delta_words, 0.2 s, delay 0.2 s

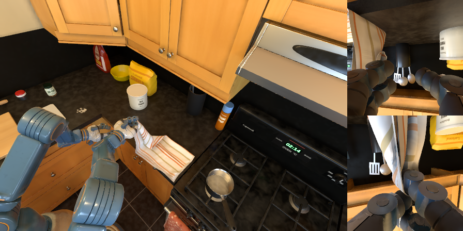R -148 666 552, 44 16 89, -88 -12 46, 0, tips 0 3 111, 23 1 115, -22 -8 110. L -314 805 582, 75 38 54, -58 0 81, 26, tips 0 25 116, 15 -24 117, -15 -24 117. Camera 1870, 6 74 67, 100 -8 0

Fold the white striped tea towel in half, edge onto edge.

R left 14 up 11 away 15 tipnear 2 ccw 3 tipright 7t500510491i492489492m507497498 L right 0t500501500i500499500m500500500
